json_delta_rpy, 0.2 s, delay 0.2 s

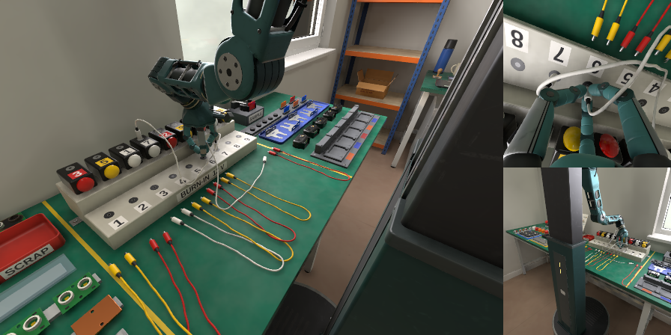R 437 -101 71, 0 0 -100, 15 99 0, 7, tips 0 -10 151, 10 6 151, -12 7 151. Base. Camera -43 304 442, 48 -66 -58, -80 -60 2

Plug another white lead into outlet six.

{"arm": {"position": {"x": -0.2, "y": -0.1, "z": -6.0}, "grip": 0.00, "thumb": {"thumb_x": 0.0, "thumb_y": 1.2, "thumb_z": -0.5}, "index": {"index_x": -1.7, "index_y": -0.9, "index_z": -1.4}, "middle": {"middle_x": 1.6, "middle_y": -0.8, "middle_z": -1.5}}}
